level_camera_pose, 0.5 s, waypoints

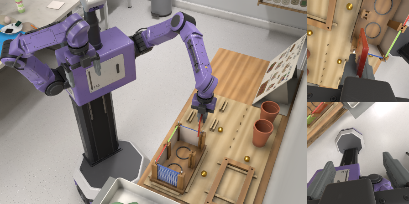R -258 854 960, 0 100 0, -81 0 -58, 94. L 193 1160 1027, 0 100 1, -95 0 32, 11. Base. Camera 1454, -1 72 70, 100 1 0
R436713490500600500419500442094 L548790507500600501405500532011 B500500500

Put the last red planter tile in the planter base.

L546810503500600500411500545000
